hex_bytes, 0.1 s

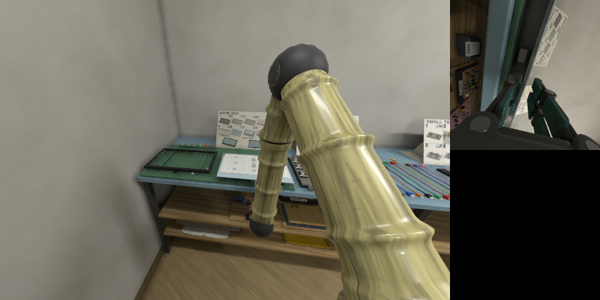R 194 491 582, 27 1 96, 0 -100 1, 22. Base. Head -8 27. Camera 544, 0 46 89, 100 0 0

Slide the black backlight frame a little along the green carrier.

7FD8667A385E7C8862CDB800800800800800
